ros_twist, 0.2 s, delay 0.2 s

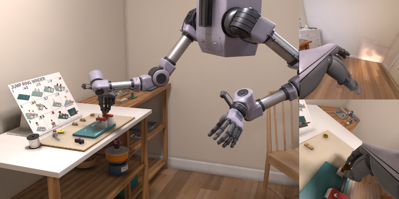R 503 -384 96, 1 -2 -100, -64 -77 1, 16, tips 14 29 124, 22 62 125, 5 59 125, -12 43 56, -28 40 51. L 243 364 164, 72 -6 -69, -24 -95 -17, 96, tips 15 12 123, 26 -105 124, 5 -106 125, -16 -106 122, -40 -102 103. Base. Camera 855 1495 619, -30 -92 -24, -95 31 -2

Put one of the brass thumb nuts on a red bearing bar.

right_twist: {linear: {x: 0.000, y: 0.000, z: 0.000}, angular: {x: -0.03, y: 0.00, z: 0.45}}
right_gripper: {position: 0.018}
right_thumb: {thumb_x: -0.012, thumb_y: -0.052, thumb_z: 0.010}
right_index: {index_x: 0.000, index_y: 0.025, index_z: 0.005}
right_middle: {middle_x: 0.000, middle_y: 0.025, middle_z: 0.005}
right_ring: {ring_x: 0.000, ring_y: 0.000, ring_z: 0.000}
right_little: {little_x: 0.000, little_y: 0.000, little_z: 0.000}
left_twist: {linear: {x: 0.000, y: 0.000, z: 0.000}, angular: {x: 0.00, y: 0.00, z: 0.00}}
left_gripper: {position: 0.096}
left_thumb: {thumb_x: 0.000, thumb_y: 0.000, thumb_z: 0.000}
left_index: {index_x: 0.000, index_y: 0.000, index_z: 0.000}
left_middle: {middle_x: 0.000, middle_y: 0.000, middle_z: 0.000}
left_ring: {ring_x: 0.000, ring_y: 0.000, ring_z: 0.000}
left_little: {little_x: 0.000, little_y: 0.000, little_z: 0.000}
cmd_vel: {linear: {x: 0.000, y: 0.000}, angular: {z: 0.00}}
